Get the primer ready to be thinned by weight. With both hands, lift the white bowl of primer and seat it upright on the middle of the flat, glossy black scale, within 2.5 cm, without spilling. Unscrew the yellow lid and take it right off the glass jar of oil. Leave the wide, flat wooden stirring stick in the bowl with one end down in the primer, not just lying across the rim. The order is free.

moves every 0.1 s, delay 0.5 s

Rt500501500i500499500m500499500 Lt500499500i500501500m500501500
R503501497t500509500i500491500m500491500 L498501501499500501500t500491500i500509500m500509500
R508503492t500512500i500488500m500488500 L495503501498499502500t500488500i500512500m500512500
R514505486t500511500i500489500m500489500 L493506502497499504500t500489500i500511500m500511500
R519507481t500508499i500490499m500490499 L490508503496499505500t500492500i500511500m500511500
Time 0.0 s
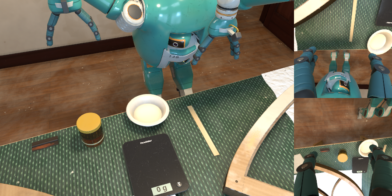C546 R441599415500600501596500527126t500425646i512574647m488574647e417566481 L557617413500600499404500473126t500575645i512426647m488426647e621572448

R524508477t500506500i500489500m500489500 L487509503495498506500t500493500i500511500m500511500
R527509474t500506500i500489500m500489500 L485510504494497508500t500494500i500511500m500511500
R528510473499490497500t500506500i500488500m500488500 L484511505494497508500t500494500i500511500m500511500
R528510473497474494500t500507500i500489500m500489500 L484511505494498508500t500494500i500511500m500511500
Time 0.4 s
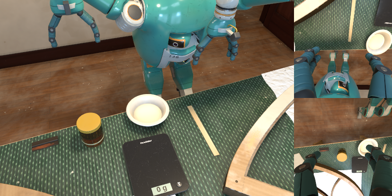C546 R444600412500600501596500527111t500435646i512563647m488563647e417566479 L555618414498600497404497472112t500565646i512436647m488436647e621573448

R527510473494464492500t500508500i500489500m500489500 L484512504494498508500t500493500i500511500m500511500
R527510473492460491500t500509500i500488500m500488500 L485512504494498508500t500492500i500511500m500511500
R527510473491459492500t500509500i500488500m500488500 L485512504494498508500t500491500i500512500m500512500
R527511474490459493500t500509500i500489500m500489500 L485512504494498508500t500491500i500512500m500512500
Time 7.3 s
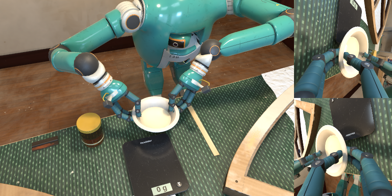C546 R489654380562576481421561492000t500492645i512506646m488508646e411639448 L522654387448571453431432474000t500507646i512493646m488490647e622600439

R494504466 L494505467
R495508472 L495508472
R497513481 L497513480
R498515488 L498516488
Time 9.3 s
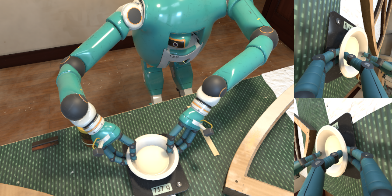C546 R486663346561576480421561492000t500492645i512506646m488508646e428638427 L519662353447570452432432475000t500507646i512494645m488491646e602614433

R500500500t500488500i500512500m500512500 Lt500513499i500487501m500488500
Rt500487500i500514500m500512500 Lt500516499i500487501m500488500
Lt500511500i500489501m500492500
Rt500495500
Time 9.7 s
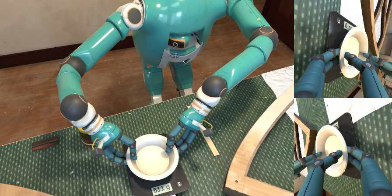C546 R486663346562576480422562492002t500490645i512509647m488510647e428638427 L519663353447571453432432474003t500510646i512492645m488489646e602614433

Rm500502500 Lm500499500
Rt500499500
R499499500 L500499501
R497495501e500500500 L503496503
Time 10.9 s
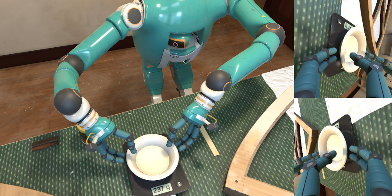C546 R481657348562576480422562492032t500475645i512524647m488524647e426637428 L523658356447570452432432474032t500525646i512476647m488476647e607611434

R469491535473495500500t500487499m500513499e484538550 L507488514492521482500t500509499
R465496539472496501500e493548553 L506487516490527479500
R462499542471498502500t500497500 L504487519489530477500
R461501544469499503500t500499500 L503487521490533477500
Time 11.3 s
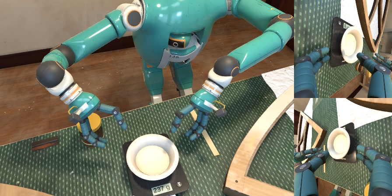C546 R473641353564571470423560479069t500456646i512542647m488543647e417632436 L528651361448571453429433477070t500544646i512457647m488458647e615604436

R461507545468500505500 L501490523491534477500
R464517542470501506500 L499491523492535478500
R473534532475502506500 L498493523493536479500
R482547521481502504500e546544531 L497494523494538480500
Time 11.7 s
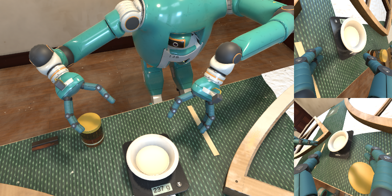C546 R457635370567551446426543449111t500435645i512564647m488563647e410647458 L531645369455580460411456513104t500561645i512440647m488440647e617597438

R492548510490501502500e538531518 L496494524496538482500
R498543503e525518510 L497494523497539483500
R500532500 L497494523498539484500
R501522499 L497494524499539484500
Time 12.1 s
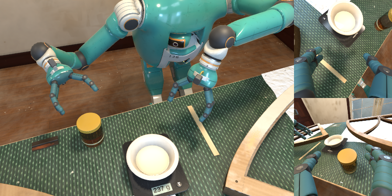C546 R440639388563525427423510437112t500435645i512564647m488564647e418670483 L531640379466589470422492562104t500561645i512440647m488440647e614591438

R501511499 L496494524500540486500
L496494522502539487500e483493501
L497495520503535489500
L497495518503531492500
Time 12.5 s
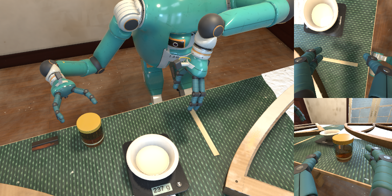C546 R436657392561517423421499438112t500435645i512564647m488564647e433684493 L530638389476595479463511592104t500561645i512440647m488440647e608587438

L498497515503526494500
L498497512503521495500
L498498509503516496500
L499499506502512497500
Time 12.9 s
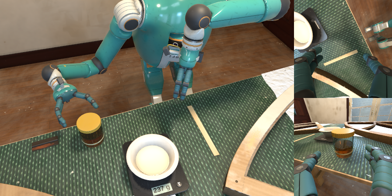C546 R436662392561517423422500438112t500435645i512564647m488564647e436685494 L529635399489599491524512596104t500561645i512440647m488440647e601584438

L500499503
L500499501
L500500500500500500500
hold
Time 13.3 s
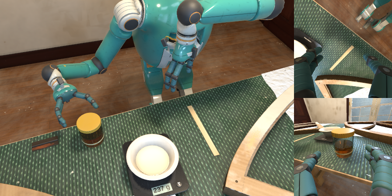C546 R436662392561517423422500438112t500435645i512564647m488564647e436685494 L528634407498600499564502577104t500561645i512440647m488440647e596584438

hold
R509503487t500506500i500496499m500495500
R519507474
R523508470i500496500m500495500
R521507472t500502501m500497501
R517505478t500510502i500492502m500491502e508505482
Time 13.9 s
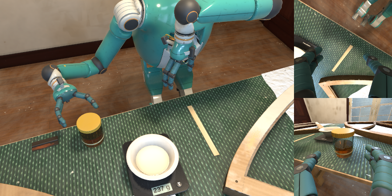C546 R436662392561517423422500438112t500435645i512564647m488564647e436685494 L527633408500600500570500572104t500561645i512440647m488440647e595584438

R511503485t500499500i500498500m500498500
R506502493t500507501i500492501m500493501
R502500498t500496499i500502499m500504499
R500500500i500503499
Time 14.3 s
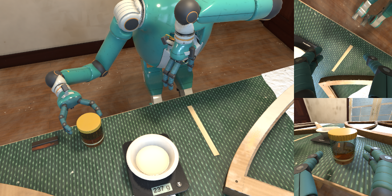C546 R443665383561517423422500438102t500440645i512560646m488559646e438686488 L527633408500600500570500572104t500561645i512440647m488440647e595584438

Rt500500499i500499499m500499499
Rt500505499i500496499
Rt500506500i500495500
Rt500505500i500495500m500495500
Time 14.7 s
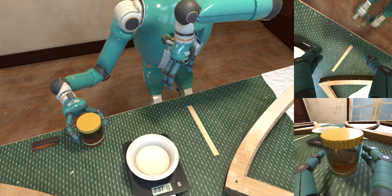C546 R449666376561517423422500438094t500444646i512555647m488554647e440688483 L527633408500600500570500572104t500561645i512440647m488440647e595584438

Rt500502500i500494500m500495500
Rt500501500m500495500
Rt500502500i500495500m500495500
Rt500503500i500494500m500495500
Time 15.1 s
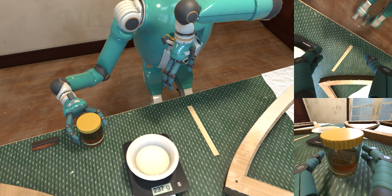C546 R449666376561517423422500438092t500445646i512554646m488554647e440688483 L527633408500600500570500572104t500561645i512440647m488440647e595584438

Rt500504500m500495500
Rt500504500i500500501m500499500
Rt500504500i500501500m500501500
Rt500511500i500489500m500490500
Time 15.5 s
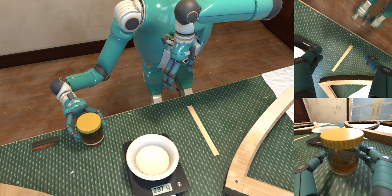C546 R449666376561517423422500438082t500449646i512548646m488549647e440688483 L527633408500600500570500572104t500561645i512440647m488440647e595584438

Rt500524497i500478498m500479498
Rt500534493i500470495m500470495
Ri500472495m500472495
Rt500536491i500470494m500470494
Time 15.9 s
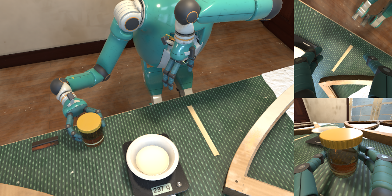C546 R449666376561517423422500438076t500452646i512545647m488545647e440688483 L527633408500600500570500572104t500561645i512440647m488440647e595584438

hold
hold
R503493502
R508486504
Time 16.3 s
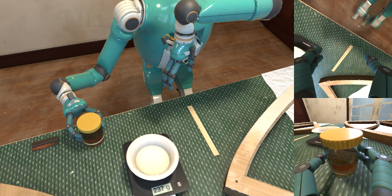C546 R449666376561517423422500438072t500454646i512543647m488543647e440688483 L527633408500600500570500572104t500561645i512440647m488440647e595584438

R517483507500498500500
R527486511500496500500
R537492515500492500500
R543496518500489500500e509504505
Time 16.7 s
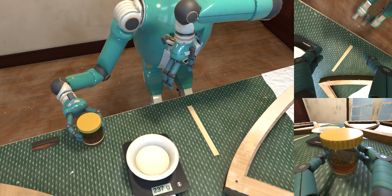C546 R449666376561517423422500438071t500455645i512543647m488543647e440688483 L527633408500600500570500572104t500561645i512440647m488440647e595584438

R545498519500487500500e510505503
R545498519500487500500e508504502
R545499519500487501500e507504501
R546499518500487501500e508504499
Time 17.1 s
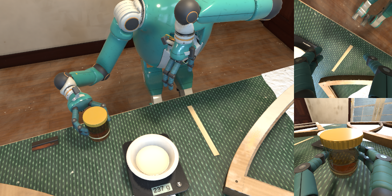C546 R456661380563518425423500436071t500455645i512543647m488543647e440688484 L527633408500600500570500572104t500561645i512440647m488440647e595584438

R546500517500487500500
R545500517500487499500
R546501517500487499500
R547501516500487500500e513505491
